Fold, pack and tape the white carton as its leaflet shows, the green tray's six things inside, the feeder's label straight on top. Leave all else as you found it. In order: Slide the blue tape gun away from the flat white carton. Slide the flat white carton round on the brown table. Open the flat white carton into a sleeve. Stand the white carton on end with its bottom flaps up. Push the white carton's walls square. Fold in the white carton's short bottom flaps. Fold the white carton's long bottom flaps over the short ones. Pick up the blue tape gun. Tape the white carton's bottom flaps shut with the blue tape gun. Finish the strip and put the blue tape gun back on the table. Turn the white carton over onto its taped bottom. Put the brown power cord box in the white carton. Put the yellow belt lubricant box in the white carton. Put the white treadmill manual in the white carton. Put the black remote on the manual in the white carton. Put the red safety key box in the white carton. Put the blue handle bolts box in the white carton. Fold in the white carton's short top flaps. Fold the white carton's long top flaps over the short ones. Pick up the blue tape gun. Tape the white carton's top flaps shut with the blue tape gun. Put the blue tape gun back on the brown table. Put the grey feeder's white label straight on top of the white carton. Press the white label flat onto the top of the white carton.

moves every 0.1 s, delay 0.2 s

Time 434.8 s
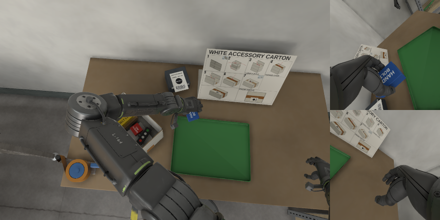C571 R643708260502600503539496592041t513512605i518567605m503566605r490566603l477568592e622675163 L530709321508599510403510478042t513489605i517434605m503435606r489436602l477433592e448623289

Lt500472494i500515498m500510498
Lt500476495i500513498m500509498r501503500
Lt500478496i500512498m501508498
Lt499480496i500511498
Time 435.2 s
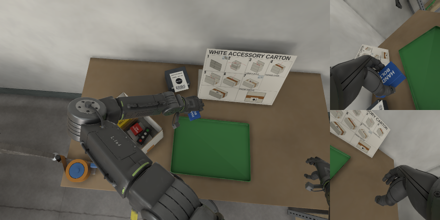C571 R643708260502600503539496592041t513512605i518567605m503566605r490566603l477568592e621674164 L531708322508599511403511477042t513489605i517434605m503435606r489435602l477433592e448626287

hold
L501498500t500475495i500512498
L502498502499499500500t501469492i500515497m500510497r500504499e499513494
L502497505499497501500t502463489i500518496m500512497r500505499e497524487
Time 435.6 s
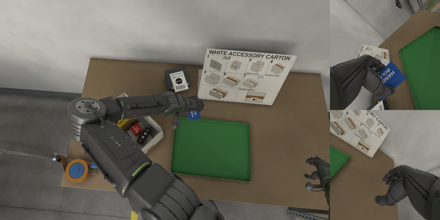C571 R643708260502600503539496592041t513512605i518567605m503566605r490566603l477568592e621674164 L531708322508599511403511477043t513490604i517435605m504435606r490435602l477433592e448626287

L499495508498495502500e495535479
L490494512497493503500e493540471
L475494514497491503500t502466490m500511497e491542462
L457494514496489503500t502468492i499516497r500504499e489542452
